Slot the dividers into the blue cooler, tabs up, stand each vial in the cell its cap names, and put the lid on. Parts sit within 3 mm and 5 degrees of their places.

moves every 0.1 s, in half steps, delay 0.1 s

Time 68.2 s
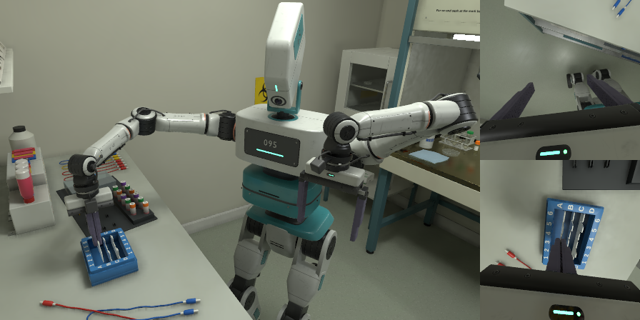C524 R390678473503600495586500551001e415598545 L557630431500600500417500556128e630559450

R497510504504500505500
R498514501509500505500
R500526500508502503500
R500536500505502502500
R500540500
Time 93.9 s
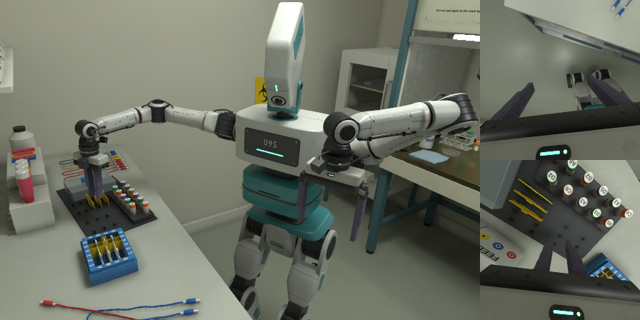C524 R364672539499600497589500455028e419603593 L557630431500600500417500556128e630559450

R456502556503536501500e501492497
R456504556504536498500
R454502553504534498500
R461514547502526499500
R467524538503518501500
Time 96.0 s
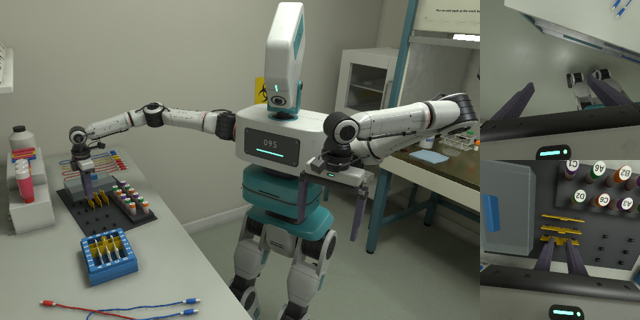C524 R347685560500600500563500422028e416604587 L557630431500600500417500556128e630559450

hold
hold
hold
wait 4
R500488500
R500472500
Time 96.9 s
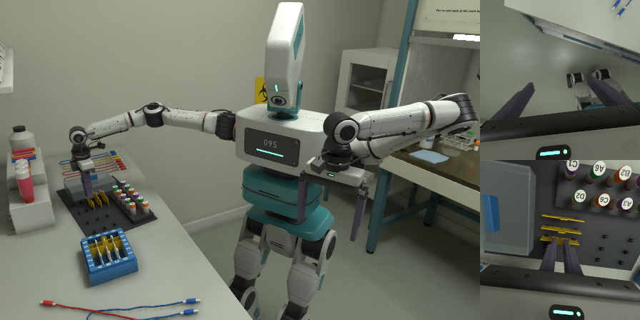C524 R347685560500600500563500422016e416604587 L557630431500600500417500556128e630559450

R500450500
R502430499
R513416485500496500500
R526418470500490500500
R539444457502478499500
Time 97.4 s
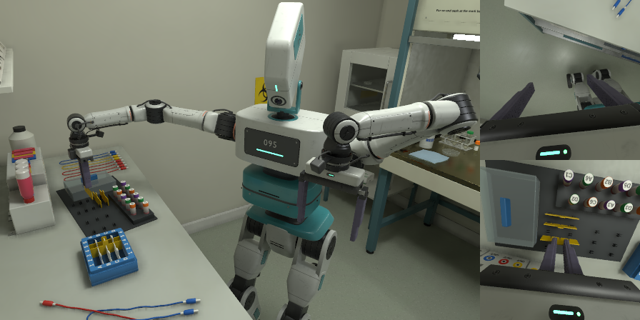C524 R348670559500600500564500423016e417601590 L557630431500600500417500556128e630559450

R548474446502468499500
R552492438503462501500
R552498433501460502500
R552500431500462500500
R551502430500462500500
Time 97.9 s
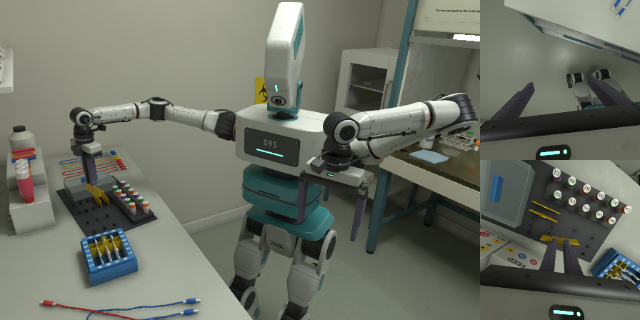C524 R361662544498600502583503445016e418600592 L557630431500600500417500556128e630559450

R550502428501462502500
R550500428501462502500
R549500426500462500500
R547500422498462501500
R545500421498462501500e493482461
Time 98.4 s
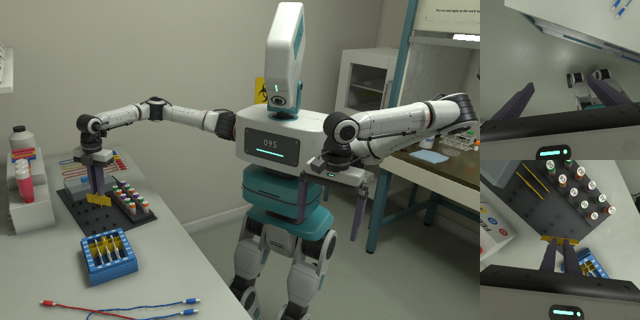C524 R373662526496600502597505475016e417598586 L557630431500600500417500556128e630559450

R543500422499462503500e493476452
R540500421499462503500e494480450
R538500422499462503500
R537500423498462501500
R537500423498462501500
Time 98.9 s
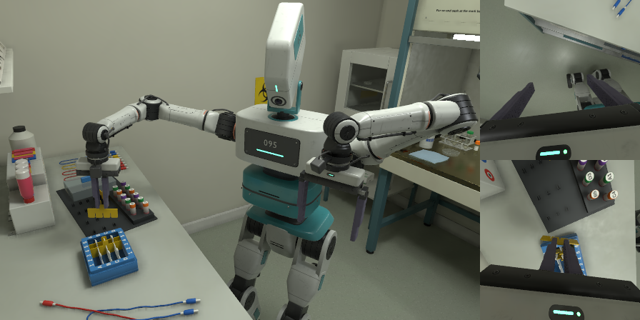C524 R385662502493600500599507515016e415593574 L557630431500600500417500556128e630559450

R533500425499462503500
R528502425499464503500
R526512433498470501500
R523520445498478501500
R514524465
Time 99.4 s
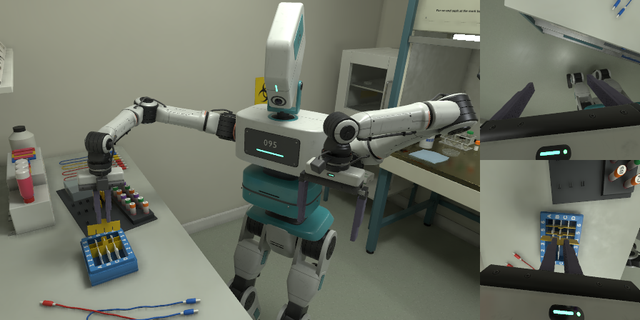C524 R394663482493600497588508546016e415592557 L557630431500600500417500556128e630559450

R506522484
R500514496
hold
R500500500
R500500500500498500500
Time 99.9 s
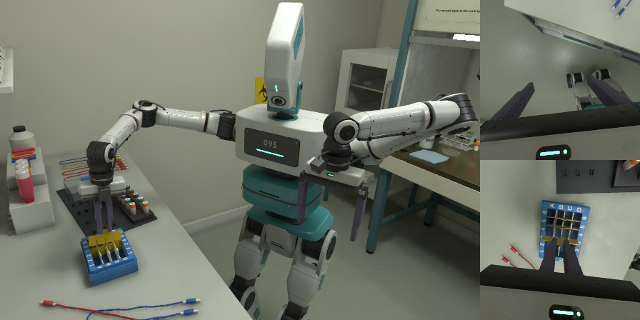C524 R395668477492600496586509550016e415593553 L557630431500600500417500556128e630559450

hold
R500500500500500500500
R500502500
R500512500
R500522500
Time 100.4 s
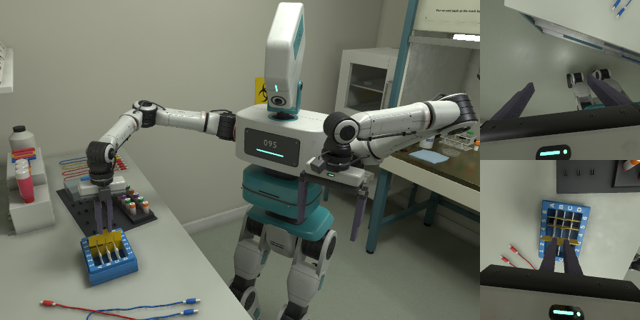C524 R395668477492600496586509551016e415593553 L557630431500600500417500556128e630559450

R500522500
R500518500
R504512503
R506508504501500497500
R503508501504500494500
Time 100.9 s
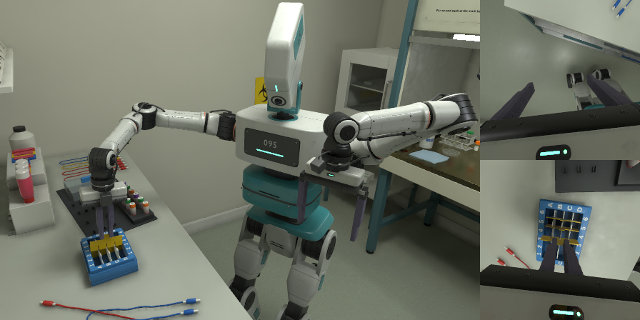C524 R396673477492600496586509551016e414595553 L557630431500600500417500556128e630559450

R499514498508500489500
R497526499508500489500
R497536499504500494500
R497540499501500497500e501510488
R500536500
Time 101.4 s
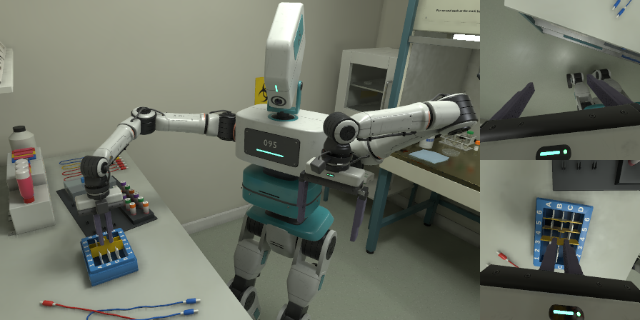C524 R395679477499600500586501551016e415598548 L557630431500600500417500556128e630559450

R500522500
R500508500
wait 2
R500500500500500500510
R500500500500500500505
hold
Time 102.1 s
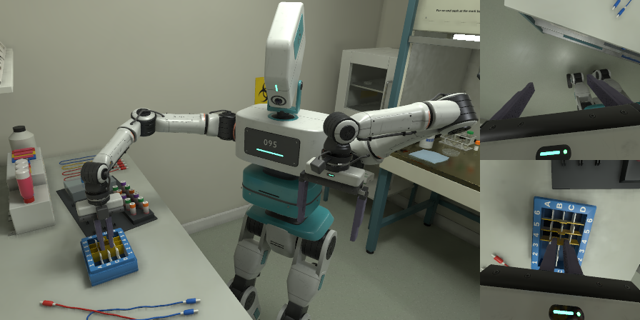C524 R395683477500600500586500551016e415599547 L557630431500600500417500556128e630559450

hold
hold
hold
hold
hold
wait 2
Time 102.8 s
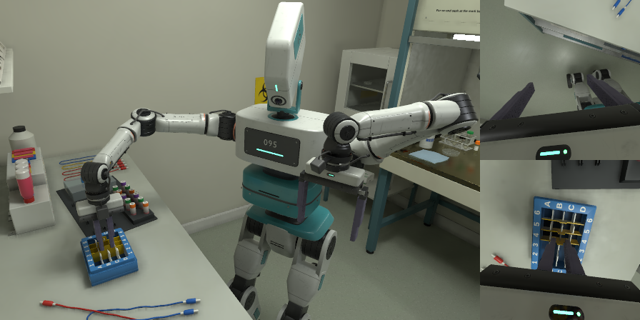C524 R395683477500600500586500551021e415599547 L557630431500600500417500556128e630559450

R500494500
R500484500
R497468504
R493450514
R484450532500506500500
R473468555500520500500
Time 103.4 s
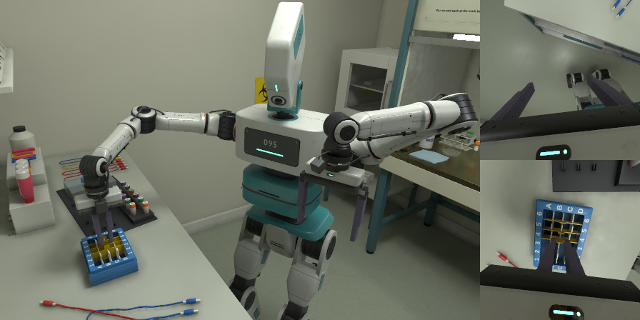C524 R395678477499600500586500551021e415597549 L557630431500600500417500556128e630559450

R466486569500530500507
R464494573500534500500
R465498572501536497500
R465500572501538497500
R465500570500538500500
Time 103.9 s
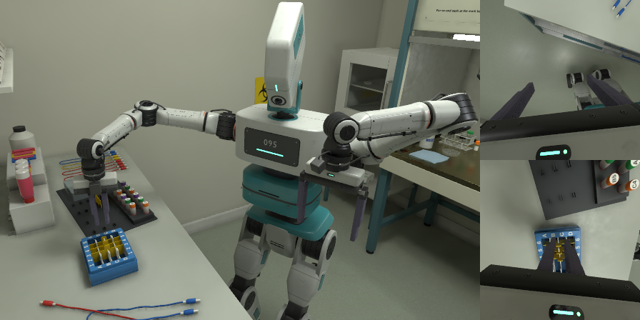C524 R386672496500600500596500527024e413596565 L557630431500600500417500556128e630559450

R465500570501536502500
R465502572502536499500
R465502572502536499500
R465500570500536500500
R465498570500536500500
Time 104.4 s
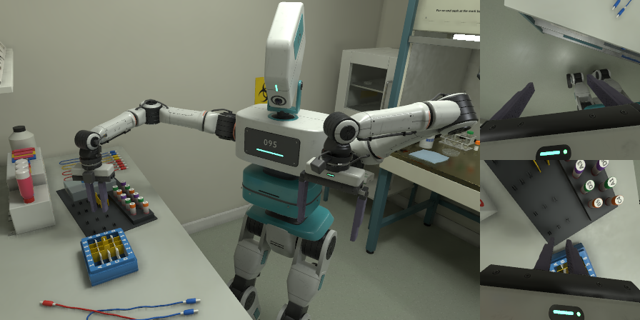C524 R377672515500600500600500491028e415599580 L557630431500600500417500556128e630559450

R465500572500538500500
R465500570501538502500
R465500570501536502500
R465500570502536499500
R465500572502536499500
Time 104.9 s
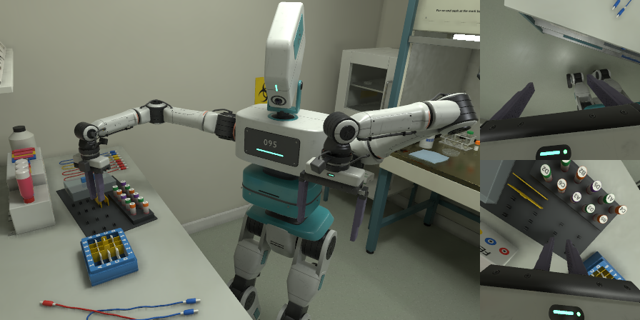C524 R367672535500600500591500458028e418602591 L557630431500600500417500556128e630559450

R465502572500536500500
R465504570500536500500
R465506570500538500500
R465510567501532502500
R469518561503520501500
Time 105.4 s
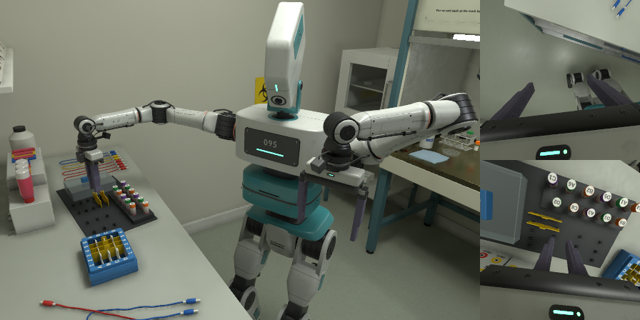C524 R358672554501600499570499429028e420605597 L557630431500600500417500556128e630559450

R478522546
R486524527501502502500
R494516512
R499506503
R500502500500500500500
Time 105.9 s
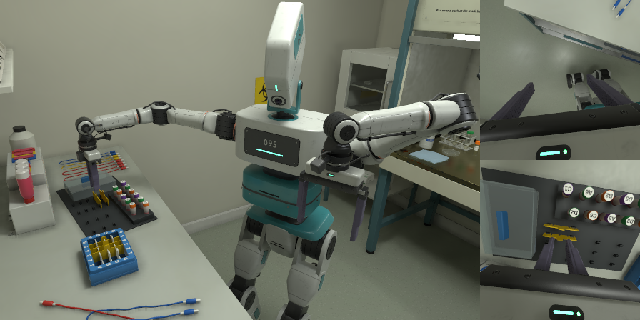C524 R353677565500600500563500422028e421606598 L557630431500600500417500556128e630559450

hold
hold
hold
R499506498
R499514498
R500524500
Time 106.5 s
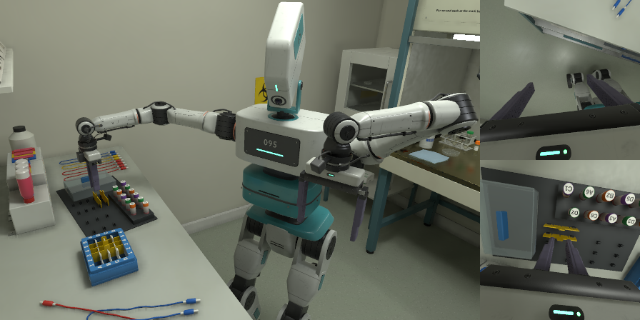C524 R353678565500600500563500422028e420606598 L557630431500600500417500556128e630559450

R500530500
R500528500
R499518498
R500508500
R500502500
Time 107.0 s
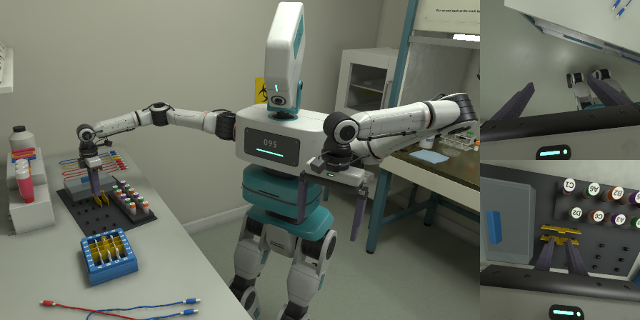C524 R353685565500600500563500422028e420607597 L557630431500600500417500556128e630559450

hold
R500500500500500500472
hold
hold
hold
hold
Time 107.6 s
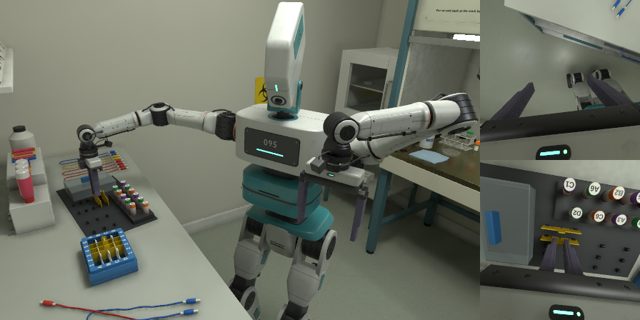C524 R353685565500600500563500422016e420607597 L557630431500600500417500556128e630559450

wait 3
R500490500
R500476500
R500454500
R501436497
R508420485
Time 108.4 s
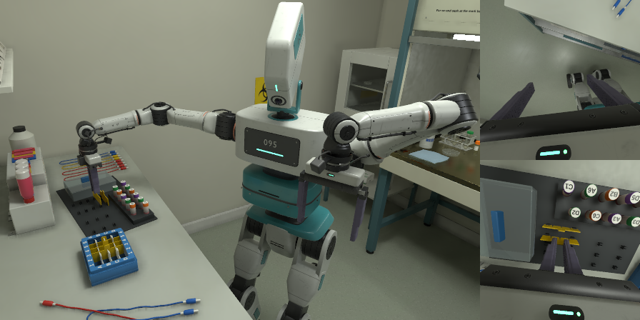C524 R353680565500600500563500422016e420606598 L557630431500600500417500556128e630559450

R518418467500496500500
R527440450500484500500
R534468435503470501500
R536488427503464501500
R537496425500464500500
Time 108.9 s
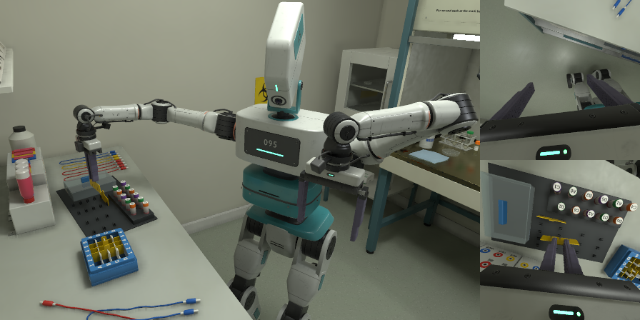C524 R358663554499600500572501430016e420604597 L557630431500600500417500556128e630559450

R538500427498464501500
R537500425499464503500
R539500424499464503500e492484475
R539500424499464503500e492482473
R537498425499464503500e488490466
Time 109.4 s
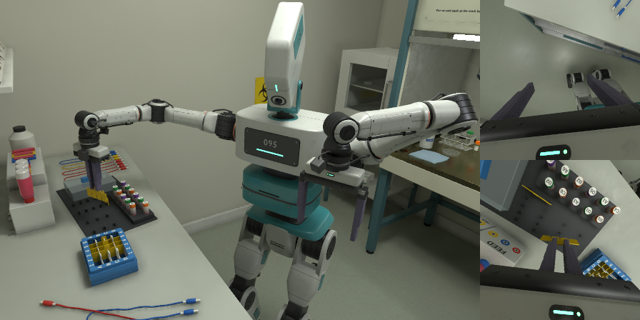C524 R368662534497600500591503459016e418602591 L557630431500600500417500556128e630559450

R538500427500464500500e489494463
R538502427500464500500e491490462
R537500425499464503500e491488458
R537498425499464503500e492490455
R537498425499464503500e494490454
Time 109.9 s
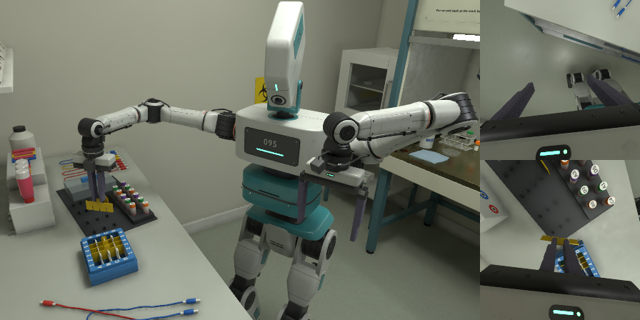C524 R378662513495600499600505492016e415599581 L557630431500600500417500556128e630559450

R537500425499464503500e495486447
R538502427501464502500
R538500427501464502500
R537500425499464503500
R538504427499464503500
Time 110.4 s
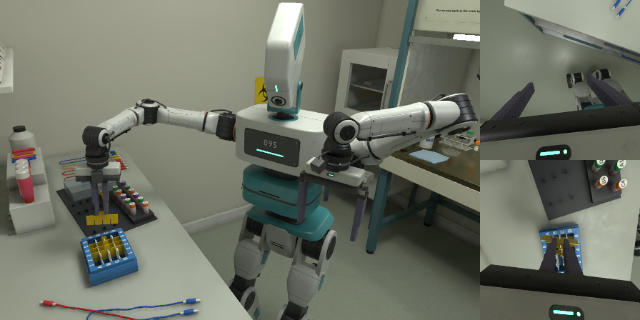C524 R389662492493600498596507527016e414596566 L557630431500600500417500556128e630560450

R536508427499466503500
R533514434498476501500
R529518444500486500500
R519520465
R509520482
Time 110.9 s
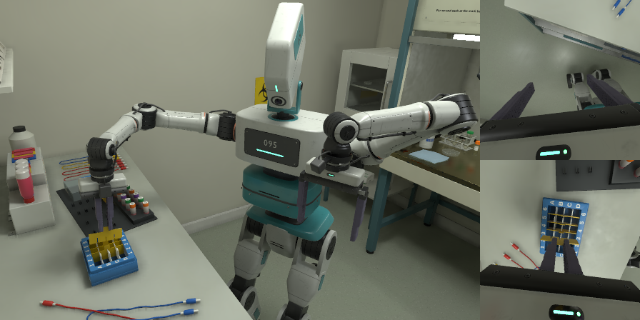C524 R398665474492600496586509550016e415596551 L557630431500600500417500556128e630559450

R502512495
hold
hold
R500512500
R500524500
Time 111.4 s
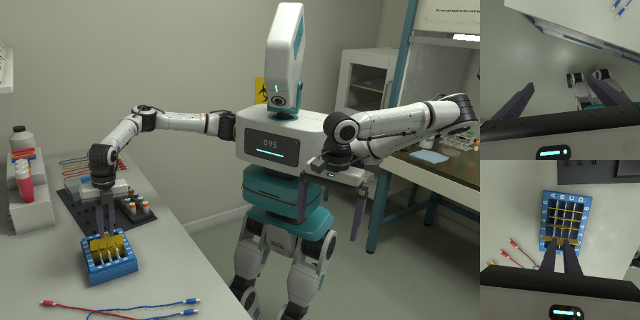C524 R399668471492600496586509551016e415597548 L557630431500600500417500556128e630559450

R498526501
R500516500
R504510503
R504508505501500497500
R501510502504500494500
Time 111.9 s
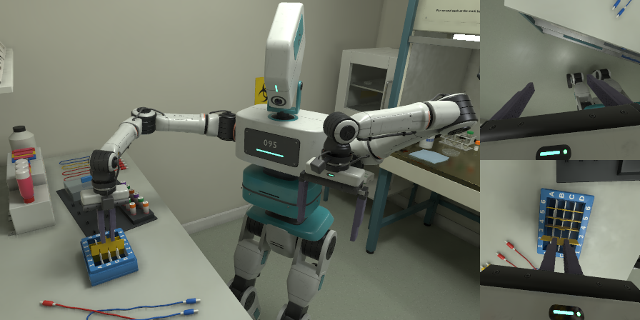C524 R399673471492600496586509551016e415599548 L557630431500600500417500556128e630560450

R499514498507500488500
R498526496506498490500
R499536498504498494500
R497538499503500496500
R500536500
